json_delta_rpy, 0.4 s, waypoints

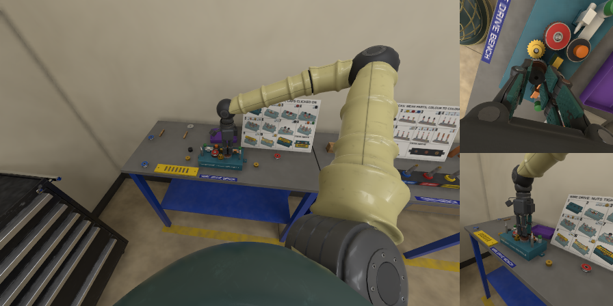R 639 -397 106, -1 0 -100, 87 -50 -1, 24. Base. Head -35 45. Camera 117 -48 702, 58 -40 -71, -57 -82 0

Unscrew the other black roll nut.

{"arm": {"position": {"x": 0.2, "y": -0.6, "z": 0.5}, "rotation": {"roll": 0.0, "pitch": 0.0, "yaw": 32.9}, "grip": 0.17}}
